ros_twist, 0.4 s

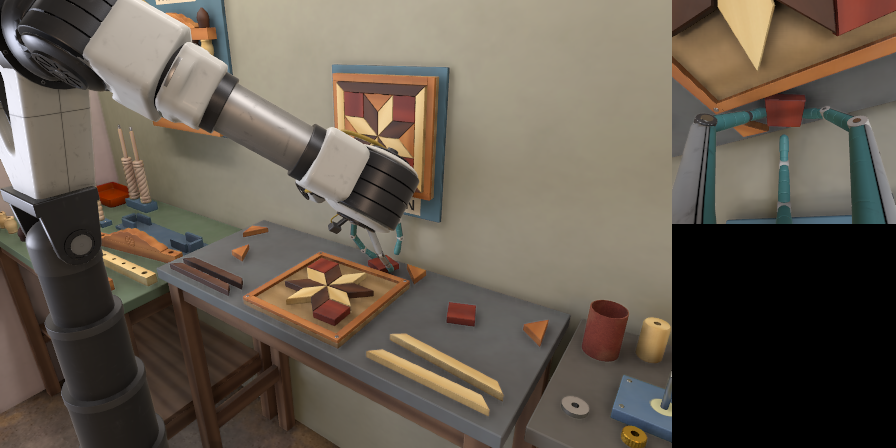R 606 -245 29, 40 -15 -90, 74 63 22, 51, tips 0 -35 199, 30 20 199, -22 13 198. Base. Camera -253 -787 563, 71 58 -40, 62 -78 -4

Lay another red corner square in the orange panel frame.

twist: {linear: {x: -0.105, y: -0.014, z: 0.073}, angular: {x: -0.01, y: 0.03, z: 0.25}}
gripper: {position: 0.038}
thumb: {thumb_x: 0.000, thumb_y: -0.007, thumb_z: 0.003}
index: {index_x: 0.012, index_y: 0.002, index_z: 0.003}
middle: {middle_x: -0.010, middle_y: 0.005, middle_z: 0.003}
cmd_vel: {linear: {x: 0.000, y: 0.000}, angular: {z: 0.000}}
